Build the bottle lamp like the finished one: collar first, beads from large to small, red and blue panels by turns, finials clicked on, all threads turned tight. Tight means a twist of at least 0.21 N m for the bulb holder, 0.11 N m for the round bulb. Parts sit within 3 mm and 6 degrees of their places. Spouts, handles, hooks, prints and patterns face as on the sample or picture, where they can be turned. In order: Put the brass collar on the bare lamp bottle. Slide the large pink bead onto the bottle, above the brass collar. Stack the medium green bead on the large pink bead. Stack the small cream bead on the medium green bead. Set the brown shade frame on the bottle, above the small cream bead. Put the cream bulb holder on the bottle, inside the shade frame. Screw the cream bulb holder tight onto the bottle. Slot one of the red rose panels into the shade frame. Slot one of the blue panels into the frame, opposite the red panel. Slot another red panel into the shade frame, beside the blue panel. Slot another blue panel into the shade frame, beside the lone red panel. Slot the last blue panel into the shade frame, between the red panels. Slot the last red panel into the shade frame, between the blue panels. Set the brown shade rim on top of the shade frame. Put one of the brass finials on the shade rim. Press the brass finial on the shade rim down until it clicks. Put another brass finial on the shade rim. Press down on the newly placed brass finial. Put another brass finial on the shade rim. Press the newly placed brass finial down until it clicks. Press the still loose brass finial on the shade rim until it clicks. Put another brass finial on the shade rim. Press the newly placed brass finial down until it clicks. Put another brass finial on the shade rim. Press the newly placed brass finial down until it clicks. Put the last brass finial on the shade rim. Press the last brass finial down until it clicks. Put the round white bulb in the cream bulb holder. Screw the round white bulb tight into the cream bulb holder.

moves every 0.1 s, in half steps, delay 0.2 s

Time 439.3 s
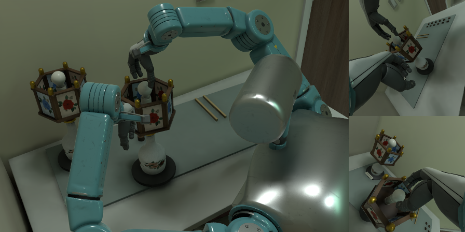C537 R473634478500600500441500581053t515513624i524581626m506581625e549611491 L464653430500600500498500400023t515473624i524434625m506434625e455652353

R575480494500462500500e565490556
R578490493500462500500
R575492494500462500500
R568492493500466500500
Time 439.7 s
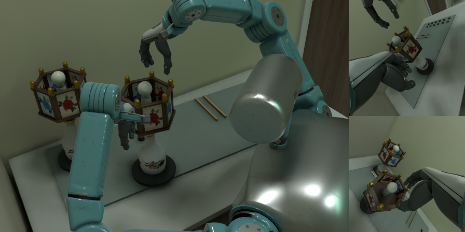C537 R489626476500600500421500562053t515513624i524581626m506581625e563608501 L464653431500600500498500400023t515473624i524434625m506434625e455652353

R555492496498472499500e524518540
R537494496500482497500e509516528
R520498498500490497500
R510500498500494500500
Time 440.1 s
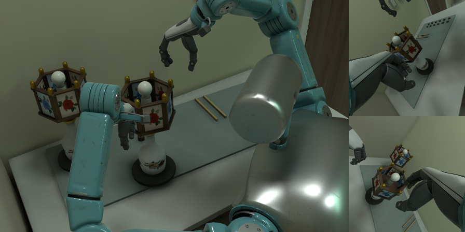C537 R501625475499600500411499545053t515513624i524581626m506581625e569611510 L464653430500600500498500400023t515473624i524434625m506434625e455652353

hold
R502500501
R500500500
hold
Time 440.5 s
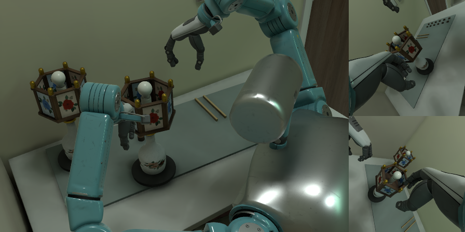C537 R503625475499600500409499542053t515513624i524581626m506581625e570611511 L464653431500600500498500400023t515473624i524434625m506434625e455652353

hold
hold
hold
hold
